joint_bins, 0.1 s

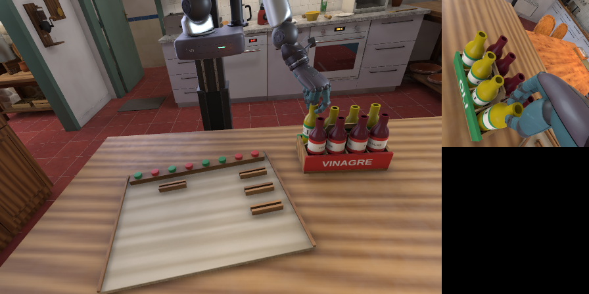R joints -50 49 -7 105 -9 -12 15, 432 385 194, 0 1 -100, 75 67 1, 15, tips 15 29 124, 24 58 125, 6 61 125, -10 42 56, -22 42 51. Torso joints 892. Base. Camera 1122 165 559, -81 -11 -58, -5 99 -12

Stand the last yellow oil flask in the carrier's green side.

128 129 128 128 129 127 127 1 128 128 128 128 128 128 128 128 128 128 128 128 128 128 128 128 128 128 128
